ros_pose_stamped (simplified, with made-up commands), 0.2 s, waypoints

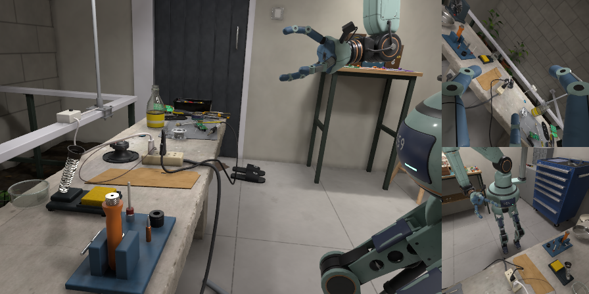R 278 -205 313, 91 38 -17, 41 -87 27, 126, tips 0 -71 147, 61 35 147, -61 35 147. Base. Camera 307 618 336, 16 -94 -31, -98 -19 6
pose: {position: {x: 0.2778, y: -0.2053, z: 0.3134}, orientation: {x: -0.721, y: -0.252, z: -0.644, w: 0.038}}
gripper: {position: 0.1258}
thumb: {thumb_x: 0.0000, thumb_y: -0.0712, thumb_z: 0.1470}
index: {index_x: 0.0613, index_y: 0.0353, index_z: 0.1471}
middle: {middle_x: -0.0614, middle_y: 0.0353, middle_z: 0.1471}
base: {forward: 0.0000, left: 0.0000, turn_left: 0.000}

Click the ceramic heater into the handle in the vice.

pose: {position: {x: 0.3112, y: -0.1677, z: 0.3100}, orientation: {x: -0.749, y: -0.287, z: -0.593, w: 0.074}}
gripper: {position: 0.1101}
thumb: {thumb_x: 0.0000, thumb_y: -0.0652, thumb_z: 0.1470}
index: {index_x: 0.0523, index_y: 0.0303, index_z: 0.1471}
middle: {middle_x: -0.0524, middle_y: 0.0303, middle_z: 0.1471}
